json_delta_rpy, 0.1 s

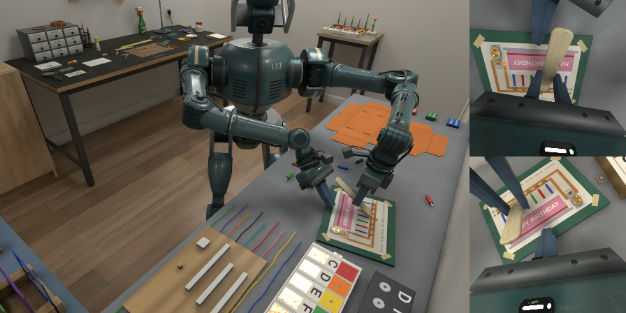R 521 187 24, 50 46 -73, 67 -74 -1, 0. L 535 260 53, -9 -12 -99, -80 60 0, 23. Base. Camera 1166 -132 635, -82 5 -57, 4 100 3

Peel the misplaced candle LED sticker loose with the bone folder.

{"left": {"position": {"x": 0.0, "y": 0.5, "z": 0.5}, "grip": 0.00}}
